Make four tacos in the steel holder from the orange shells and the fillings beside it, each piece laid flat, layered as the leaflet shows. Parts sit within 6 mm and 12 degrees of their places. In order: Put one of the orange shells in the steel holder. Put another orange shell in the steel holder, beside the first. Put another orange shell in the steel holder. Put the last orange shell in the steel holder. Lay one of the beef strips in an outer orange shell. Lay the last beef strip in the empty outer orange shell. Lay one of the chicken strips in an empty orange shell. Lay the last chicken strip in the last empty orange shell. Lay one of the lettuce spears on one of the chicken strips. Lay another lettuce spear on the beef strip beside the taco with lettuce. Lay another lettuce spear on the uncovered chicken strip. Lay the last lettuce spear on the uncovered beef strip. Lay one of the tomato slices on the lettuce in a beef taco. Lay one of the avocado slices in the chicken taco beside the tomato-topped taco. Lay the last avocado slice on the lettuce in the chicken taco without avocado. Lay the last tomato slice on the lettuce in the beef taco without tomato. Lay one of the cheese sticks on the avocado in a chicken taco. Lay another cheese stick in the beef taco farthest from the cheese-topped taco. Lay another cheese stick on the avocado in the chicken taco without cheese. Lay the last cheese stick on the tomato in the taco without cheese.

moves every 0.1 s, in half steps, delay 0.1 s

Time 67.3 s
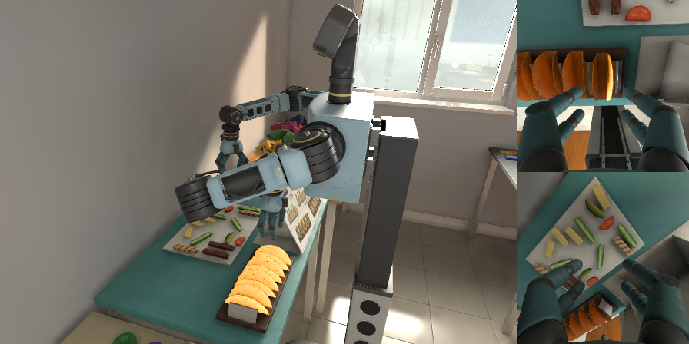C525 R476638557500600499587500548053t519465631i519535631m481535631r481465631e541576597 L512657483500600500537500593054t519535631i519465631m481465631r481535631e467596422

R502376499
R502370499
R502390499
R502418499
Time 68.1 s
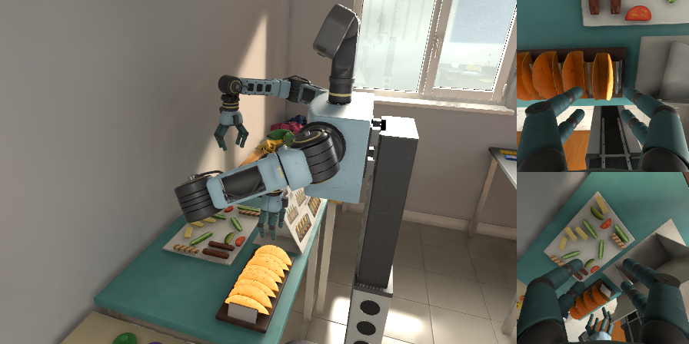C525 R476612557500600499587500548053t519465631i519535631m481535631r481465631e541568597 L512657483500600500537500593054t519535631i519465631m481465631r481535631e467596422

hold
hold
L501482497
L501462497
L501426497
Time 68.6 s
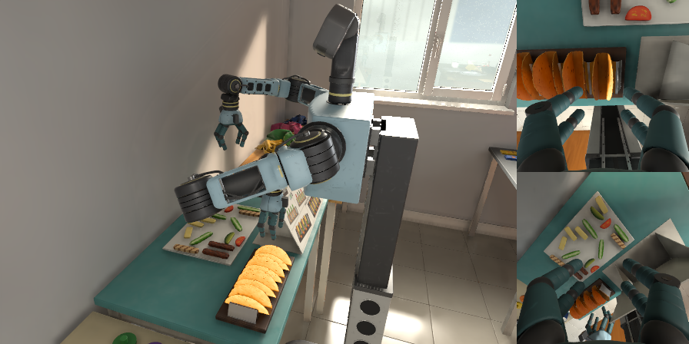C525 R476612557500600500587500548053t519465631i519535631m481535631r481465631e541568597 L512656483500600500537500593054t519535631i519465631m481465631r481535631e466595422

L502394499e483448512
L502366499e483438518
L504352499e482430521
L503346497e484412522
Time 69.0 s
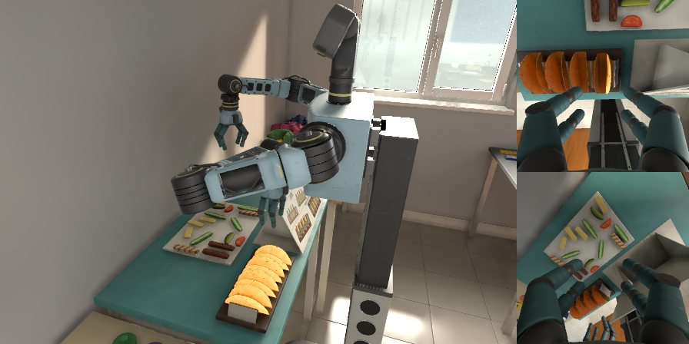C525 R476612557500600500587500548053t519465631i519535631m481535631r481465631e541568597 L512640483500600501537499593054t519535631i519465631m481465631r481535631e464586424

L503344497e486396520
L503346497
L503354497e498380507
L503380497
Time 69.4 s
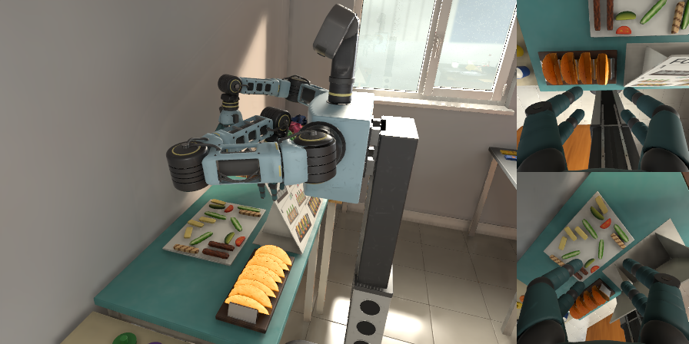C525 R476612558500600500587500548053t519465631i519535631m481535631r481465631e541568597 L512616483500600501537499593054t519535631i519465631m481465631r481535631e462571427

L503410497
L503446497
hold
hold
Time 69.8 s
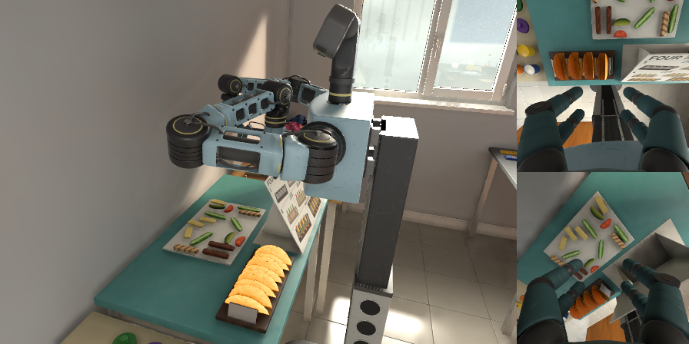C525 R476612557500600500587500549053t519465631i519535631m481535631r481465631e541568597 L512602483500600500537500593054t519535631i519465631m481465631r481535631e463562427

hold
hold
E501499
E515496
E541490
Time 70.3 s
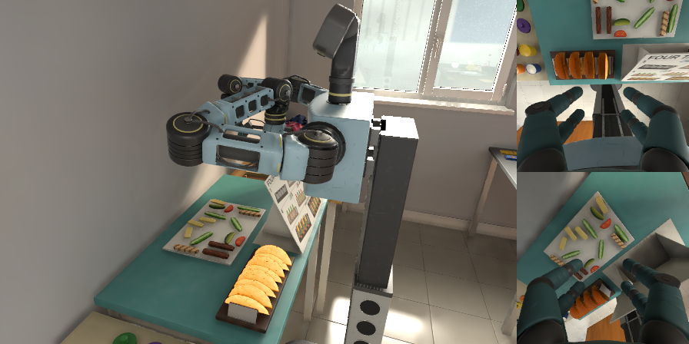C525 R476612557500600500587500549053t519465631i519535631m481535631r481465631e541568597 L512601483500600500537500593054t519535631i519465631m481465631r481535631e463561427

E575483
E609475
E635469
E651466
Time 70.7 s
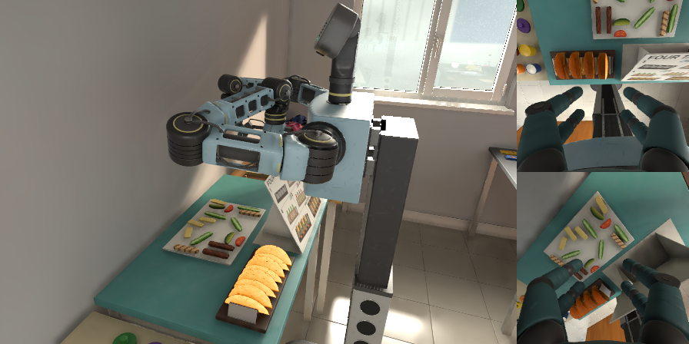C525 R476612558500600500587500548053t519465631i519535631m481535631r481465631e541568597 L512601483500600500537500593054t519535631i519465631m481465631r481535631e463561427

E656465
E649466
E630470
E600477
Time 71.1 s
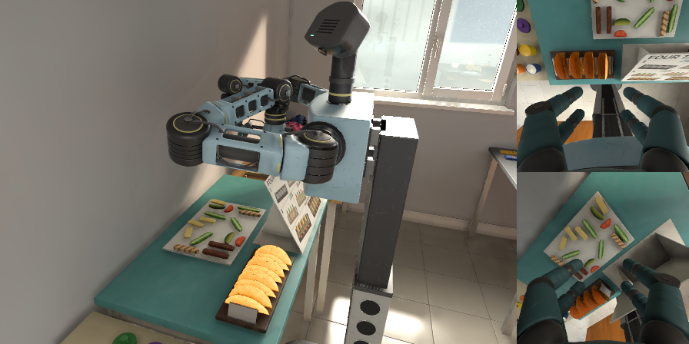C525 R476612557500600500587500548053t519465631i519535631m481535631r481465631e541568597 L512601483500600500537500593054t519535631i519465631m481465631r481535631e463561427

E564486
hold
hold
hold
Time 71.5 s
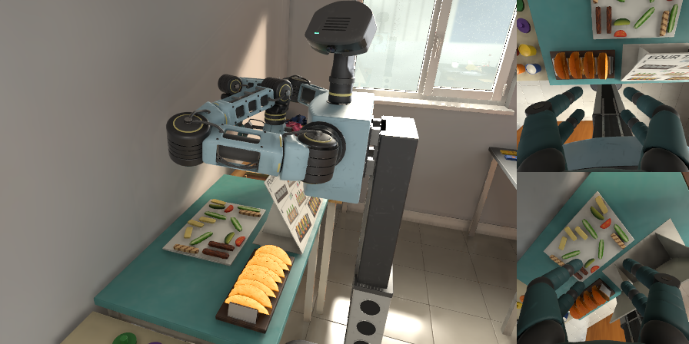C525 R476612557500600500587500548053t519465631i519535631m481535631r481465631e541568597 L512601483500600500537500593054t519535631i519465631m481465631r481535631e463561427

hold
hold
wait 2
B498494494
B495483483
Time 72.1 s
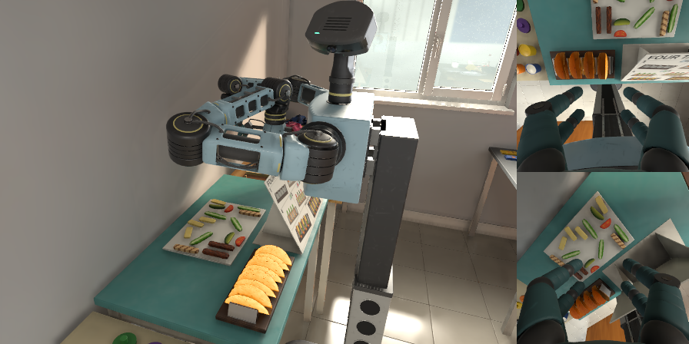C525 R476612558500600500587500548053t519465631i519535631m481535631r481465631e542568597 L512601483500600500537500593054t519535631i519465631m481465631r481535631e463561428

L507498502 B490469470
B486457460
B484450454
B483449452
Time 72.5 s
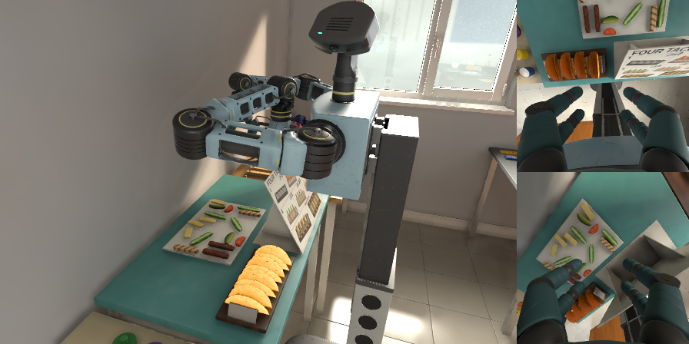C525 R492611576500600500591500540053t519465631i519535631m481535631r481465631e565568612 L521601498500600500545499589054t519535631i519465631m481465631r481535631e469561453

B484454455
B488463464
B492475476
B497488489
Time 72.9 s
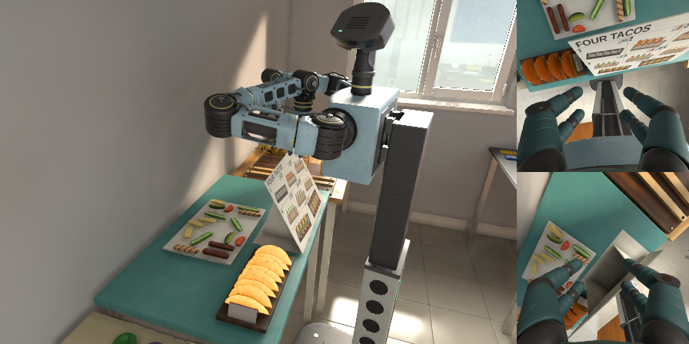C525 R518612600499600499596501529053t519465631i519535631m481535631r481465631e589568624 L538601520500600500555501583054t519535631i519465631m481465631r481535631e477562474

B500492495
B503486493
B504474487
B505463481
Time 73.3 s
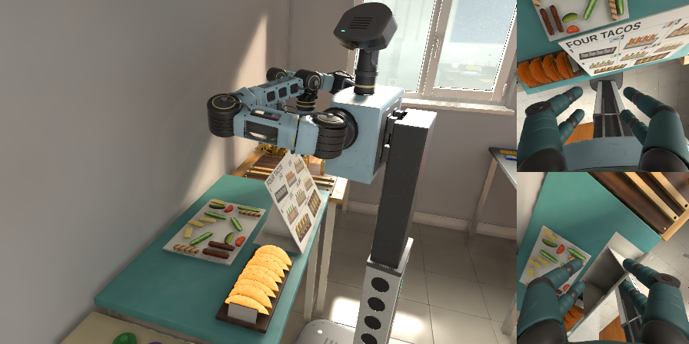C525 R520611603501600500596499527053t519465631i519535631m481535631r481465631e595568630 L538601522501600501557499582054t519535631i519465631m481465631r481535631e480561484

R516502515 B505454477
B506447473
B507442471
B507441470
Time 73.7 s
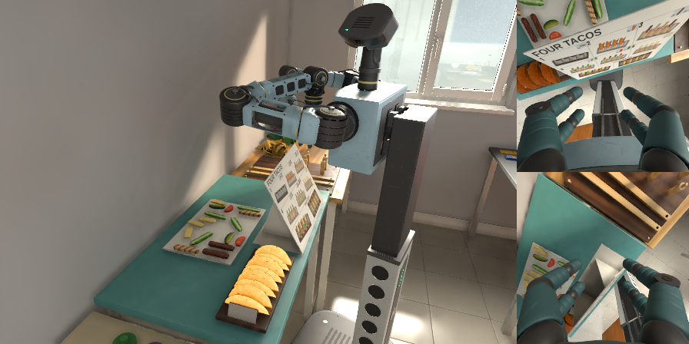C525 R538612628500600499598500520053t519465631i519535631m481535631r481465631e614568648 L551601546500600500563500578054t519535631i519465631m481465631r481535631e488561511

B507441470
B506444471
B506448473
B505455477
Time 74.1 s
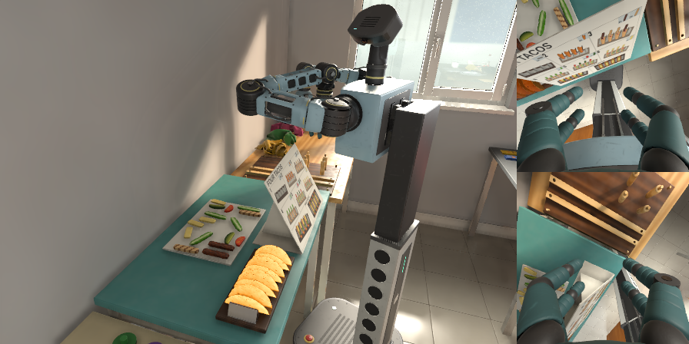C525 R559612653500600499599500512053t519465631i519535631m481535631r481465631e637568666 L565601570500600500569500572054t519535631i519465631m481465631r481535631e499561540

B505463481
B504473486
B502484492
hold
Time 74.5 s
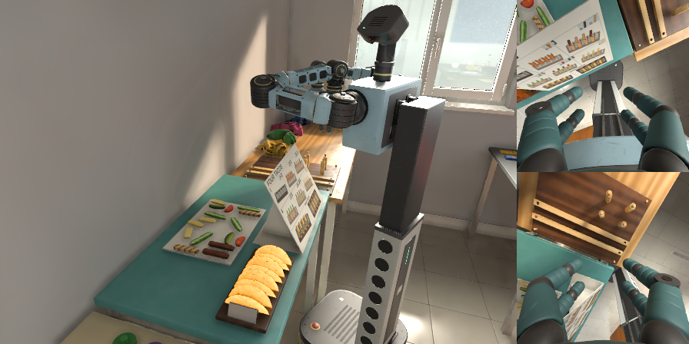C525 R573612667500600499600500507053t519465631i519535631m481535631r481465631e648568675 L575601584500600500573500569054t519535631i519465631m481465631r481535631e506561554

hold
hold
hold
hold
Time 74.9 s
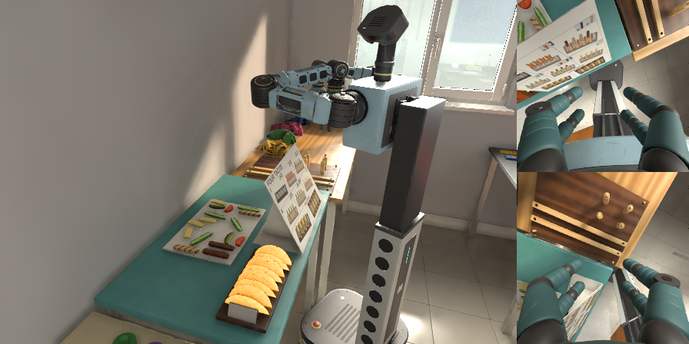C525 R573611666500600500600500507053t519465631i519535631m481535631r481465631e649568675 L574601583500600500573500569054t519535631i519465631m481465631r481535631e506561554

hold
R501506498e497508501 L501508498e499510497
R500520496e497522501 L500522496e499524497
R499536493e497538501 L499538493e499540497
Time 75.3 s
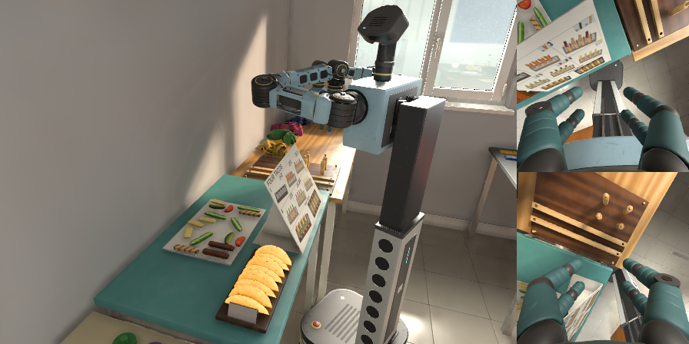C525 R574612667500600499600500507053t519465631i519535631m481535631r481465631e649569675 L575602585500600500573500569054t519535631i519465631m481465631r481535631e506562554

R500544496e497546501 L500544496e500548500
R501538498e497542501 L501538498e498542499
R501524498
hold
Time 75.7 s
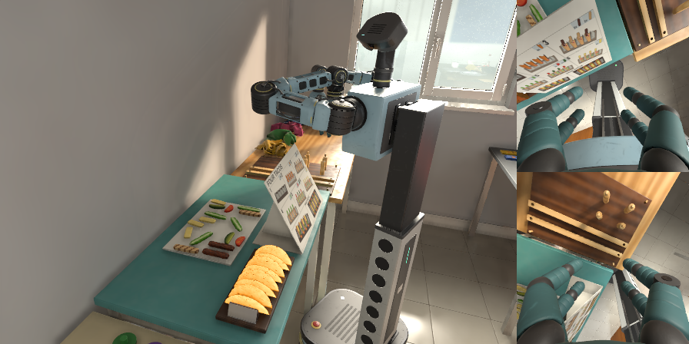C525 R573618667500600500600500507053t519465631i519535631m481535631r481465631e649576675 L575608584500600500573500569054t519535631i519465631m481465631r481535631e506569554

hold
hold
hold
hold
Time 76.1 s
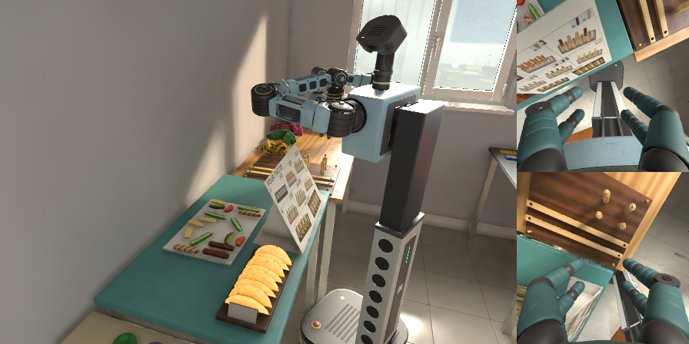C525 R573619667500600500600500507053t519465631i519535631m481535631r481465631e649576675 L575609584500600500573500569054t519535631i519465631m481465631r481535631e506569555

L485500499500498500500t500502500i500497500m500498500r500503500e489488477
L464500500502494501500t500514500i500485500m500486500r500515500e481482454
L426500500502490501500t500526500i500474500m500474500r500526500e468490421
L390500500503484504500t500521500i500476500m500475500r500524500
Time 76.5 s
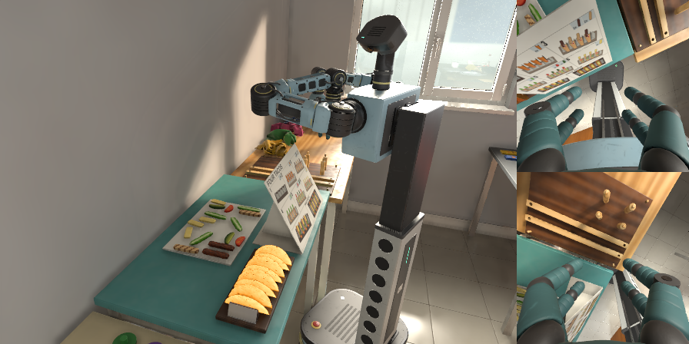C525 R573619667500600499600500507053t519465631i519535631m481535631r481465631e649576675 L572609585500600500572500570070t519544631i519457631m481458631r481543631e504567549

L356500501504480505500t500514499
L335500501504478506500
L326500503504476506500t500503500
L321500503504474506500
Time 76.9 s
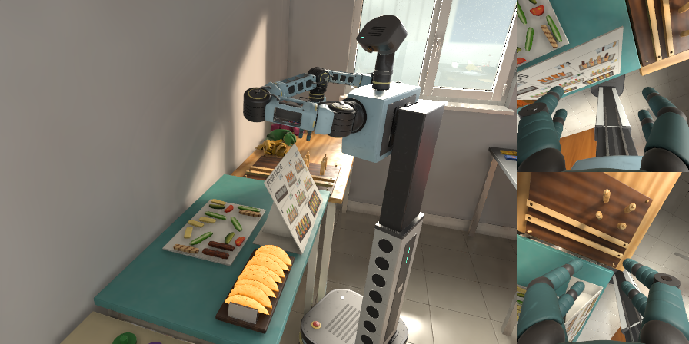C525 R573619667500600500600500507053t519465631i519535631m481535631r481465631e649576675 L550609586499600502564499577109t519562631i519438631m481437631r481562631e498571529

L321504499503470508500
L322510488504466509500
L331526466503458511500
L341542442504448513500
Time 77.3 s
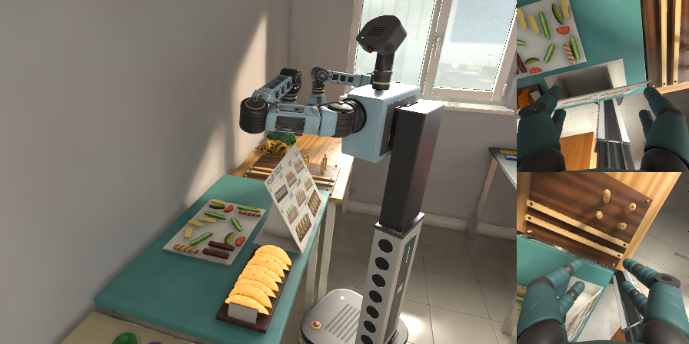C525 R573619667500600500600500507053t519465631i519535631m481535631r481465631e649576675 L523610586496600503551499586110t519563631i519437631m481437631r481563631e498574513

L365562413503438515500
L385576392503430515500
L408588377502424514500
L421594370499422515500
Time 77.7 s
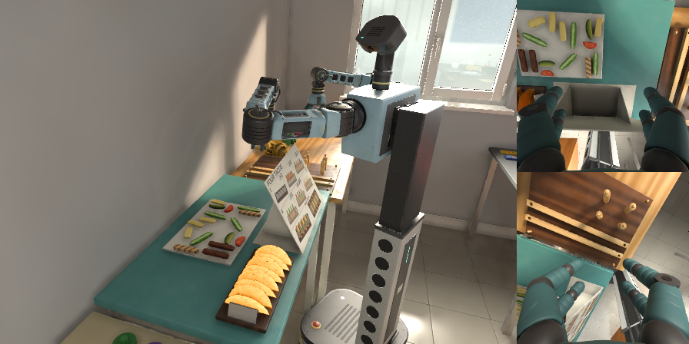C525 R573619667500600500600500507053t519465631i519535631m481535631r481465631e649576675 L501619573489599503521499598110t519563631i519437631m481437631r481563631e503578494

L431596366497422514500
L434598365497422514500
L437598364497422514500
L437600364495420515500
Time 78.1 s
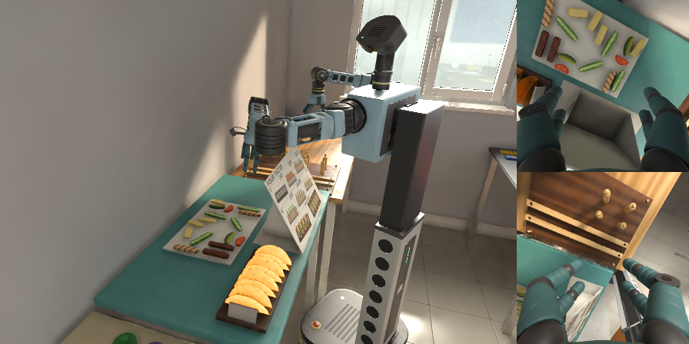C525 R573619666500600500600500507053t519465631i519535631m481535631r481465631e649576675 L489634553483598496480500598110t519563631i519437631m481437631r481563631e513578478

L438600363493420514500
L437600364491418513500
L439600364489418512500
L440600366490420511500
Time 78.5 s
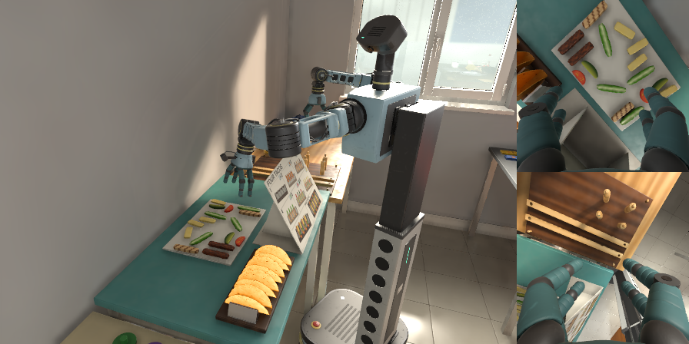C525 R573619666500600500600500507053t519465631i519535631m481535631r481465631e649576675 L479650532481597485441500581110t519563631i519437631m481437631r481563631e519577472

L442596372490422511500
L445590382490428511500
L456572406491442509500
L469552433493458505500
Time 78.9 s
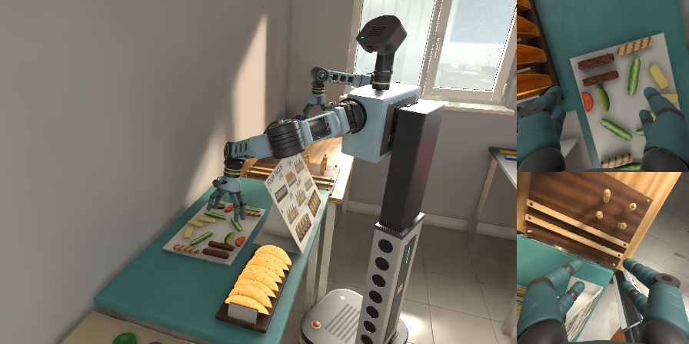C525 R573619666500600500600500507053t519465631i519535631m481535631r481465631e649576675 L470665512485595473414501550110t519563631i519437631m481437631r481563631e518578472

L484530461
hold
L501504494499496502500
L501500498499498502500
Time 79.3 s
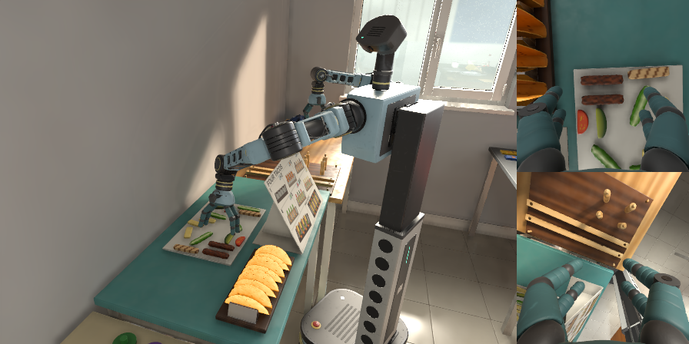C525 R573619666500600500600500507053t519465631i519535631m481535631r481465631e649576675 L467670505488594469407501538110t519563631i519437631m481437631r481563631e517579473

L503498499
hold
L503500499
L503512499500498500500
L503526495500496500500
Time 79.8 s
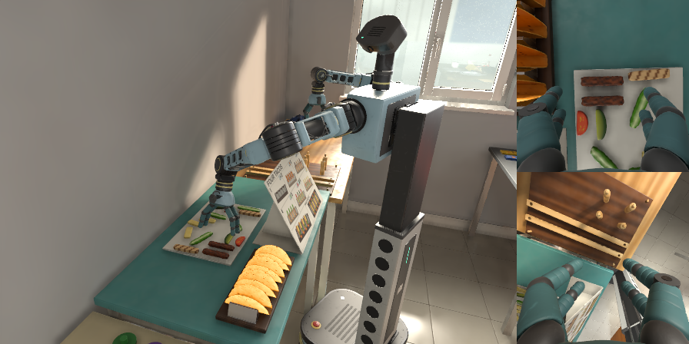C525 R573619666500600500600500507053t519465631i519535631m481535631r481465631e648576675 L467670505487594468407500537110t519563631i519437631m481437631r481563631e517579474

L504552493500494500500
L503572490500492500500
L503580490
L503576495
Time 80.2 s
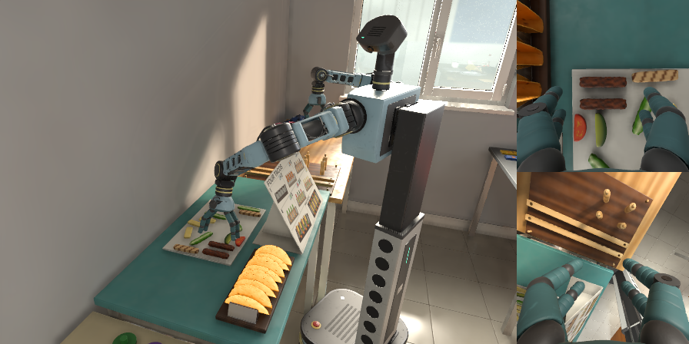C525 R573619666500600500600500507053t519465631i519535631m481535631r481465631e649576675 L467679504489594468406501534110t519563631i519437631m481437631r481563631e514582477

L504560497
L503544499
L503526499
hold
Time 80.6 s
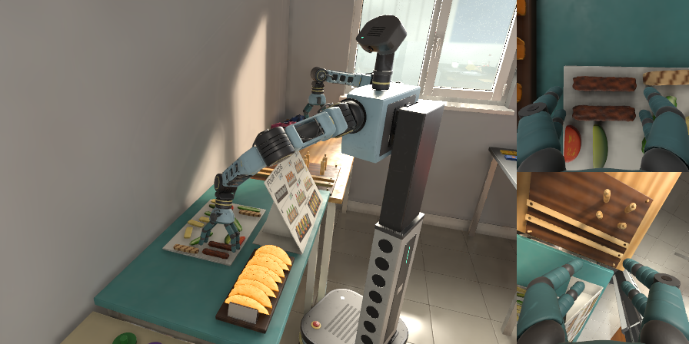C525 R573619666500600500600500507053t519465631i519535631m481535631r481465631e649576675 L467688504489594467406501533110t519563631i519437631m481437631r481563631e512586480

hold
hold
hold
Lt500495500i500505500m500505500r500495500
hold
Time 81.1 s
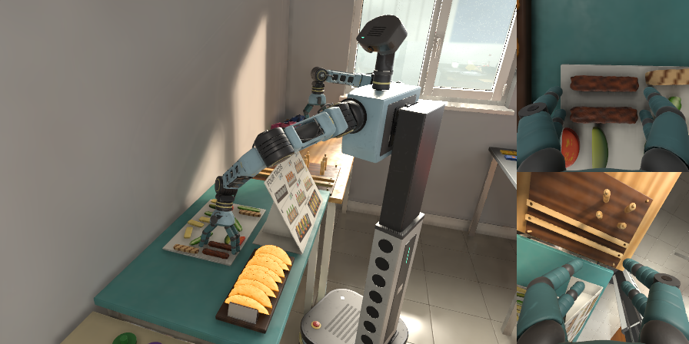C525 R573619666500600500600500507053t519465631i519535631m481535631r481465631e648576675 L467689504489594468406500533109t519563631i519437631m481437631r481563631e512586480

L503498499t500495500m500505500r500494500
Lt500499500i500501500m500502501r500497501
Lt500498501i500503501m500506502r500494502
Lt500497501i500505501m500506502r500493502
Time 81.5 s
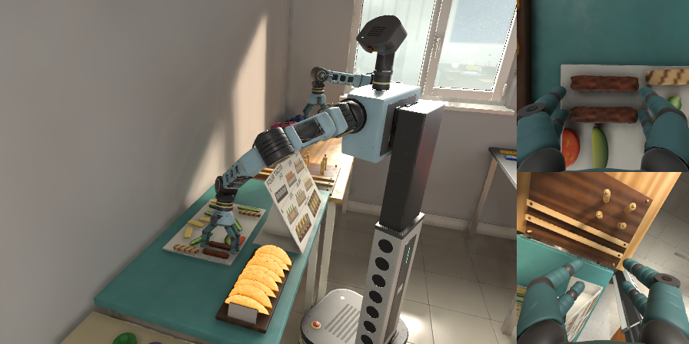C525 R573619666500600500600500507053t519465631i519535631m481535631r481465631e648576675 L467689504489594468406500533099t519558631i519442631m481440631r481560631e512586480

Lm500506501
hold
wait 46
L503488499
L503470499
